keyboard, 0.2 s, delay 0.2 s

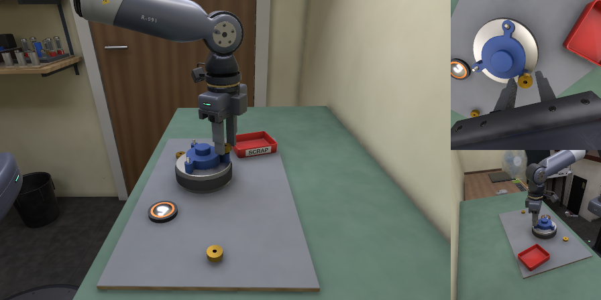R -6 269 545, 1 100 0, 54 0 84, 36. Camera 365, -1 46 89, 100 3 0

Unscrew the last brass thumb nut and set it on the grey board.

> e22
